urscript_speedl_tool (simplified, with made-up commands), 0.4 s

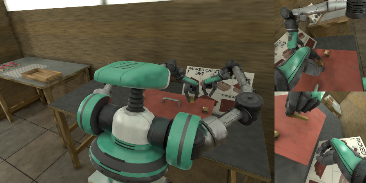R 418 533 925, 0 100 0, -84 0 54, 4, tips 15 38 124, 23 56 125, 6 56 125, -10 40 66, -22 39 60. L 276 488 804, 3 97 -25, -99 0 -13, 8, tips 15 -31 124, 15 -63 126, 7 -45 63, -10 -43 56, -22 -42 51. Base. Camera 1499, -3 47 88, 100 6 0

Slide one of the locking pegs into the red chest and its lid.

right: speedl(in_tool([0.000, 0.000, 0.000, 0.00, 0.00, 0.00]), a=5)
right: rq_move(245)
right: set_thumb([0.000, 0.000, 0.000])
right: set_index([0.000, 0.000, 0.000])
right: set_middle([0.000, 0.000, 0.000])
right: set_ring([0.000, 0.000, 0.000])
right: set_little([0.000, 0.000, 0.000])
left: speedl(in_tool([0.131, -0.020, 0.052, -0.18, -0.01, 0.67]), a=5)
left: rq_move(255)
left: set_thumb([0.000, 0.000, 0.000])
left: set_index([0.000, 0.000, 0.000])
left: set_middle([0.000, 0.000, 0.000])
left: set_ring([0.000, 0.000, 0.000])
left: set_little([0.000, 0.000, 0.000])
set_base([0.000, 0.000, 0.000])
